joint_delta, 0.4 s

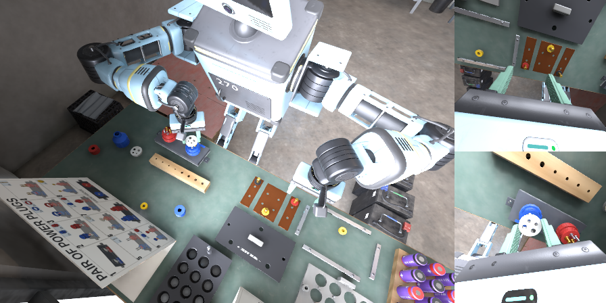R joints 117 26 -91 127 92 -89 61, 345 -65 99, -1 0 -100, 63 -78 -1, 44. L joints 124 78 -84 126 -79 100 -130, 377 360 174, -1 -1 -100, 1 -100 1, 68. Torso joints 419. Base. Camera 686 270 754, -47 -25 -85, -51 86 3

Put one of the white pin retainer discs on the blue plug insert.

R496502496502494502501490 B500500500
